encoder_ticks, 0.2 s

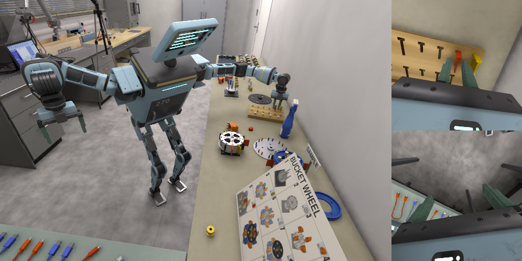R joints 75 125 -37 110 117 -93 -3, 274 -577 240, 0 0 -100, 0 100 0, 110. L joints 110 79 -81 63 89 -88 -74, 456 685 44, 1 0 -100, 85 53 1, 23. Torso joints 355. Base. Camera 1066 -606 708, -62 54 -57, 64 77 3
2900,3466,1627,3295,3378,991,2018,110,3304,2941,1124,2762,3060,1052,1211,23,355,0,0,2048

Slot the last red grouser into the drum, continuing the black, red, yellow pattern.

2900,3466,1627,3295,3377,991,2018,110,3304,2943,1124,2764,3060,1052,1211,3,355,0,0,2048
